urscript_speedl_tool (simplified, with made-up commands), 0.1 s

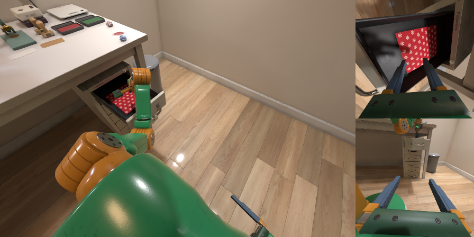R 176 547 -13, -66 14 74, 75 4 66, 80. L -209 435 432, -40 81 43, -56 -59 58, 46. Camera 1028, 0 82 57, 100 0 0

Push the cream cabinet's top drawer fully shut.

right: speedl(in_tool([0.000, 0.000, 0.000, 0.00, 0.00, 0.00]), a=5)
right: rq_move(0)
left: speedl(in_tool([-0.013, 0.190, 0.024, -0.59, -0.09, -0.17]), a=5)
left: rq_move(108)
